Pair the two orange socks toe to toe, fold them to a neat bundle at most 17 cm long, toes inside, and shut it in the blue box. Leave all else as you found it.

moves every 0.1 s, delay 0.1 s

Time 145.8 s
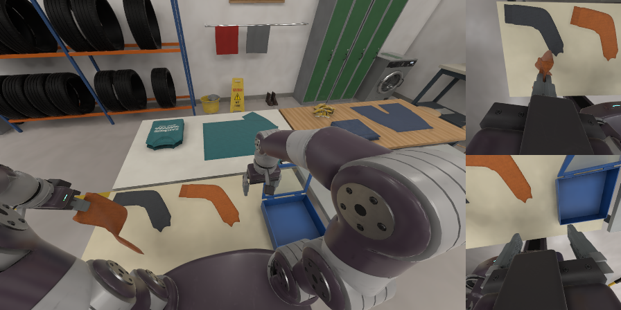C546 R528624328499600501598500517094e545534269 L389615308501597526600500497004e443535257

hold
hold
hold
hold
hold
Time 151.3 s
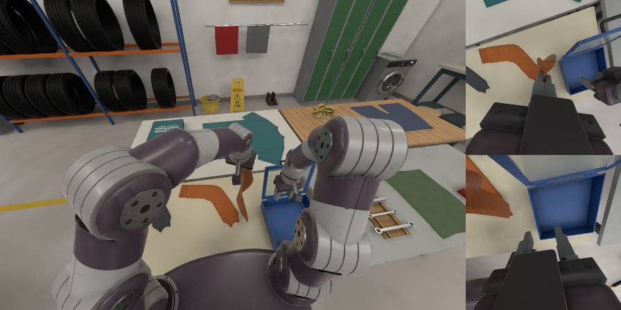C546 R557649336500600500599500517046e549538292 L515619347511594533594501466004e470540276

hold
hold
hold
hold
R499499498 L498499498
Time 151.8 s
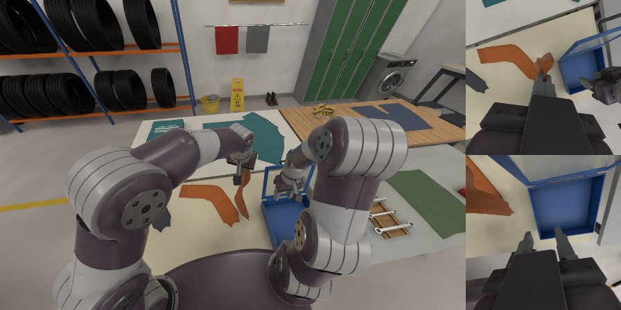C546 R557649336500600500599500517046e549538292 L516619347512594533594500466004e470540276

R498498498 L497499498
hold
hold
hold
hold
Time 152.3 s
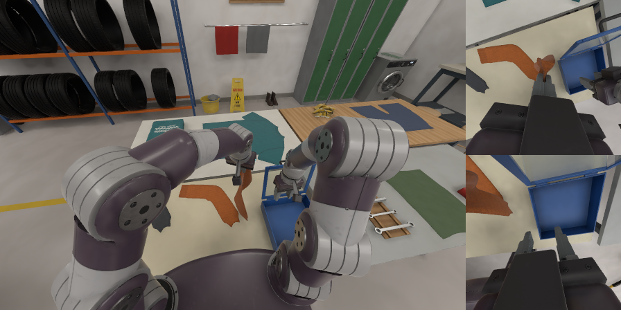C546 R557649336500600500599500517046e549538292 L515619347512594533594500466004e470540276

hold
hold
hold
hold
hold
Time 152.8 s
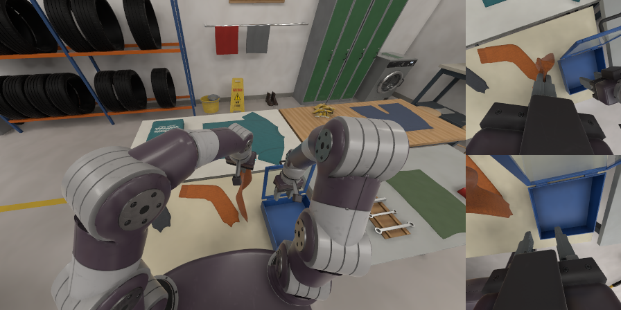C546 R557649336500600500599500517046e549538292 L515619347512594533594500466004e470540276

hold
hold
hold
hold
hold
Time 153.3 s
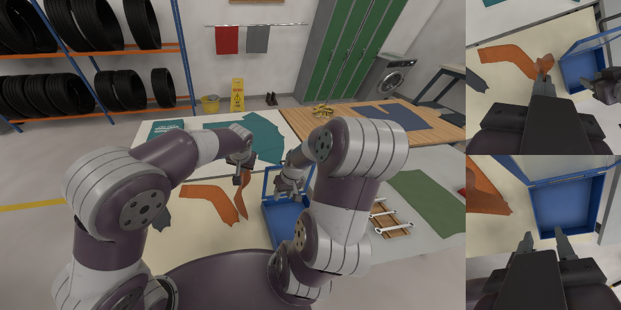C546 R557649336500600500599500517046e549538292 L515619347512594533594500466004e470540276

hold
hold
hold
hold
hold
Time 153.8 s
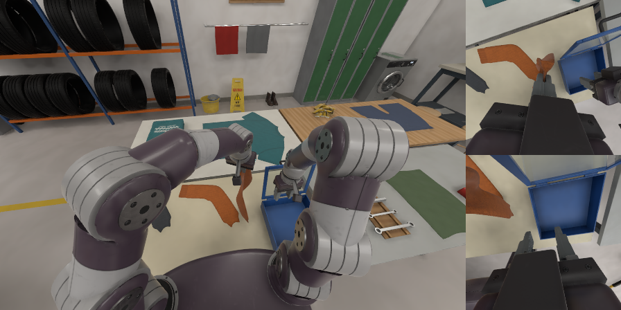C546 R557649336500600500599500517046e549538292 L515619347512594533594500466004e470540276

L497507501
L495514503
L492519505
L489520508
L482522513
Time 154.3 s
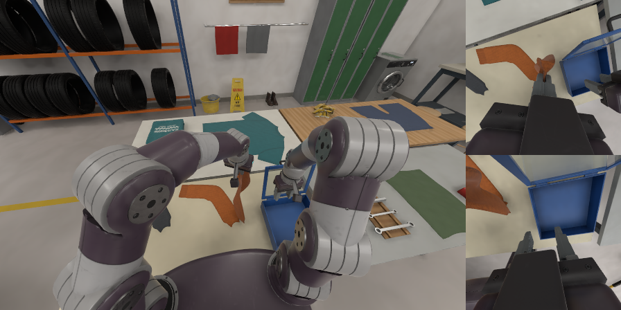C546 R557649336500600500599500517046e549538292 L513625349512594532594500466004e470541278

L477521517500500500500
L472520520
L468519522500500501500
L467518522499500501500
L468519523
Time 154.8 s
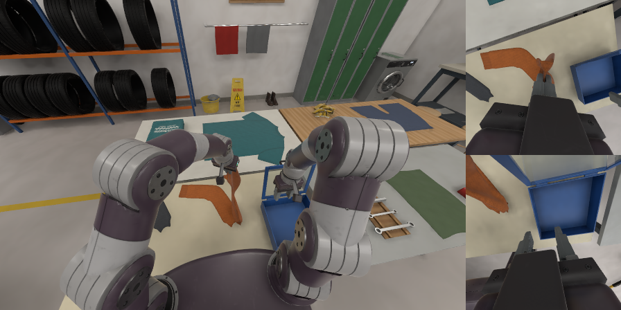C546 R557649336500600500599500517046e549538292 L500636360511594531594500466004e469545286

L468520523499500501500
L468520523498500502500
L469521522496500502500
R499499499 L471523522495499502500
R494500499500504500500 L472525522494498502500
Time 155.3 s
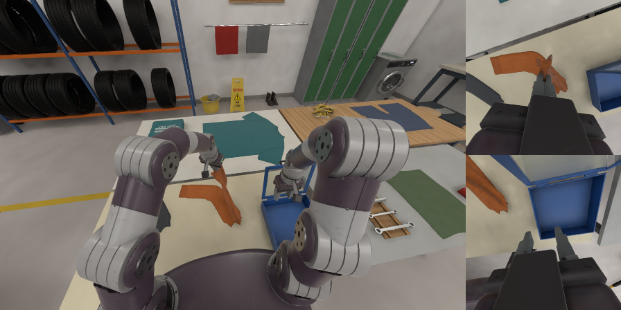C546 R557649336500600500599500517046e549538292 L484648372509596525594500466004e464553299

R487502500500508500500 L473526521493496503500
R480504500500512500500 L473529520492494503500
R474506501500515500500 L474530517492493503500
R471508501500518500500 L475533512492493503500
R471510501500518500500 L476535507493494502500
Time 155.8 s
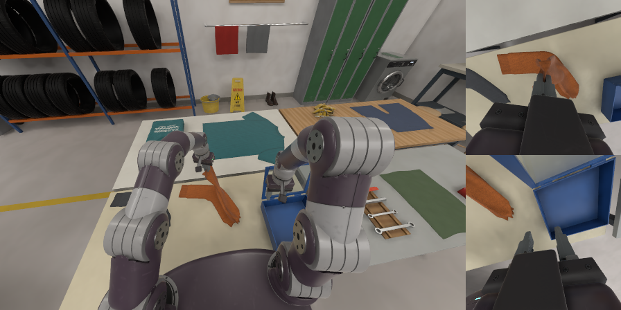C546 R548652336500600500600500497046e547539293 L471663383503599511597500475004e460569315

R471511501500518500500 L477537502494495501500
R470513501500518501500 L477537498495495501500
R470514501501518501500 L477537496497495501500
R471515501501518501500 L477537495498496501500
R471517501501518500500 L476536495499496501500
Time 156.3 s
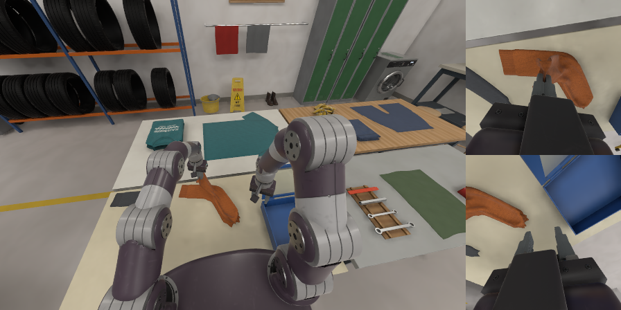C546 R533659337501600500594499465046e540542299 L458683383501600501599499485004e455586324

R471518502501518500500 L475535497500496501500
R470519502500518501500 L474535497500496500500
R470521502500518501500 L473534497500496500500
R471524501501518501500 L474531496501496500500
R471527501501518501500 L476529496501496501500
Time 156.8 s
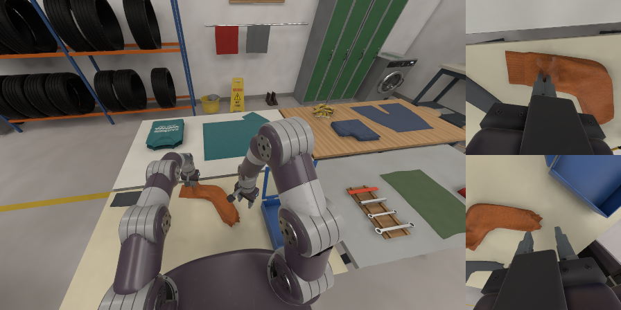C546 R517670339501600500577499436046e530549308 L445702382500600499600500491004e448600327

R471530501501518501500 L482521497501496501500
R473532502501517501500 L488514498
R478528501501514501500 L494507498500499500500
R485521500500510501500
R492510500500505501500
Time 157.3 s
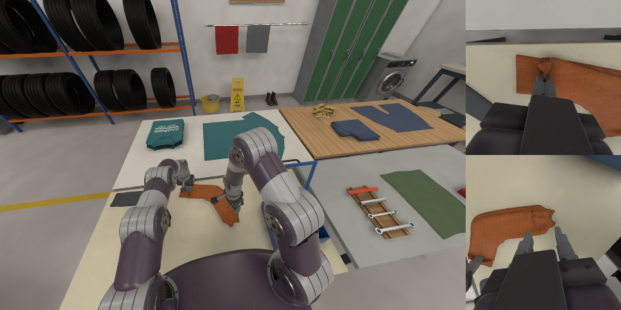C546 R504685340501600500556499417046e517562316 L438711381500600500600500496004e443608328

hold
hold
L500499499
hold
hold
R501500499 L501499499
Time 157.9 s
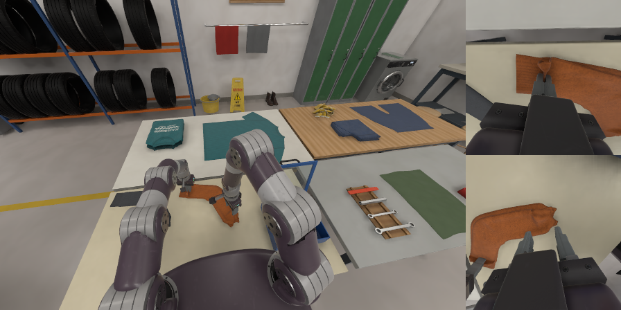C546 R503687340500600500553500416046e515564318 L438711381500600500600500496004e443609328

hold
L501500499
R501499500 L501500499
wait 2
L497499499500500500513
R500501499 L493499499500500500529
